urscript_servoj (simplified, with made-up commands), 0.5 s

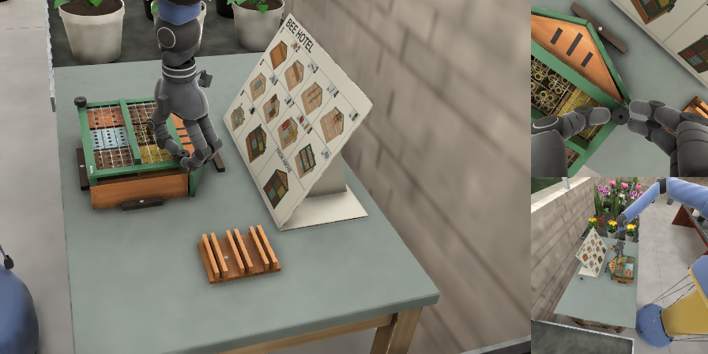R joints 94 69 -124 109 -61 -9 -168, 602 -521 91, 2 0 -100, 43 -90 1, 25, tips 0 -25 158, 15 23 160, -15 23 160. Torso joints 907. Base. Camera 281 -1409 754, 40 69 -60, 89 -45 7
servoj([1.6490, 1.2037, -2.1597, 1.9109, -1.0612, -0.1595, -2.9286])
rq_move(212)
set_thumb([0.000, -0.025, 0.158])
set_index([0.015, 0.023, 0.160])
set_middle([-0.015, 0.023, 0.160])
set_torso([0.907])
set_base([0.000, 0.000, 0.0000])

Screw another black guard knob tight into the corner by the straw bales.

servoj([1.6479, 1.2027, -2.1465, 1.9131, -1.0803, -0.1581, -2.4630])
rq_move(234)
set_thumb([0.000, -0.017, 0.156])
set_index([0.015, 0.015, 0.157])
set_middle([-0.015, 0.014, 0.158])
set_torso([0.902])
set_base([0.000, 0.000, -0.0004])
